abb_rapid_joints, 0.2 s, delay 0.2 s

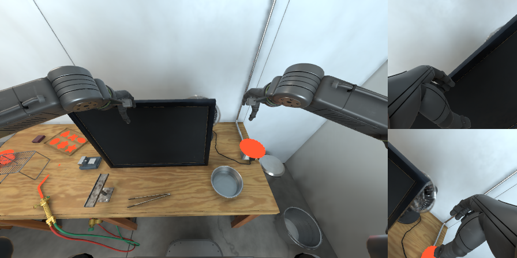R joints 92 61 -75 127 58 -81 63, 510 -196 1307, 18 0 -98, 98 4 18, 60, tips 13 2 105, 18 75 106, 3 76 106, -11 76 102, -23 77 91. L joints 99 66 -83 129 59 -81 68, 496 226 1308, 17 1 -99, -98 -5 -17, 60, tips 13 -3 105, 18 -75 106, 4 -75 105, -11 -76 102, -24 -78 91. Torso joints 924. Base. Head 0 46. Camera 134 0 1595, 70 0 -72, 0 -100 0
T_ROB_R: MoveAbsJ [91.8,60.6,-75.3,126.5,58.2,-81.0,63.1], vmax, fine, tool0;
T_ROB_R: g_MoveTo 60.5;
T_ROB_R: Set_thumb [12.8,2.4,104.7];
T_ROB_R: Set_index [17.7,75.4,105.6];
T_ROB_R: Set_middle [2.9,75.6,105.6];
T_ROB_R: Set_ring [-10.9,76.0,101.9];
T_ROB_R: Set_little [-23.2,77.5,90.8];
T_ROB_L: MoveAbsJ [99.2,65.8,-83.0,129.4,59.4,-81.0,67.7], vmax, fine, tool0;
T_ROB_L: g_MoveTo 59.7;
T_ROB_L: Set_thumb [12.8,-3.0,104.6];
T_ROB_L: Set_index [17.6,-75.1,105.7];
T_ROB_L: Set_middle [3.5,-75.4,105.2];
T_ROB_L: Set_ring [-10.9,-75.6,102.4];
T_ROB_L: Set_little [-23.6,-77.7,90.8];
Set_torso [923.9];
Set_base [0.0,0.0,0.0];
Set_head [0.0,45.8];

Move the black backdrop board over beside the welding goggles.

T_ROB_R: MoveAbsJ [91.8,60.7,-75.3,126.5,58.3,-80.9,63.0], vmax, fine, tool0;
T_ROB_R: g_MoveTo 60.4;
T_ROB_R: Set_thumb [12.8,2.6,104.7];
T_ROB_R: Set_index [17.7,75.6,105.6];
T_ROB_R: Set_middle [2.9,75.8,105.6];
T_ROB_R: Set_ring [-10.9,76.1,101.9];
T_ROB_R: Set_little [-23.1,77.7,91.1];
T_ROB_L: MoveAbsJ [99.3,65.6,-83.0,129.4,59.4,-81.1,67.7], vmax, fine, tool0;
T_ROB_L: Set_thumb [12.8,-2.5,104.6];
T_ROB_L: Set_index [17.6,-75.3,105.7];
T_ROB_L: Set_middle [3.6,-75.3,105.1];
T_ROB_L: Set_ring [-10.9,-75.8,102.4];
T_ROB_L: Set_little [-23.6,-77.8,90.8];
Set_base [-9.5,104.8,-0.2];
Set_head [-0.2,45.8];
